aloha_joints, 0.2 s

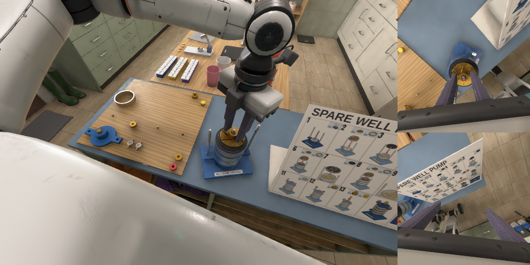R joints 147 70 -115 100 -65 116 -119, 360 -400 1201, 0 0 -100, -48 -88 0, 128. L joints 107 19 -102 102 105 -81 49, 409 36 1007, 0 1 -100, -51 -86 -1, 37. Torso joints 399. Base. Head 23 54. Camera 137 28 1357, 54 23 -81, 39 -92 0
[1.869, 0.331, -1.774, 1.776, 1.826, -1.422, 0.859, 0.29, 2.571, 1.216, -2.002, 1.750, -1.141, 2.018, -2.085, 1.00, 0.399, 0.000, 0.000, 0.000, 0.398, 0.950]

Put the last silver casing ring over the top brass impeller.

[1.902, 0.334, -1.739, 1.763, 1.866, -1.465, 0.849, 0.29, 2.571, 1.216, -2.002, 1.750, -1.141, 2.018, -2.085, 1.00, 0.399, 0.000, 0.000, 0.000, 0.397, 0.948]
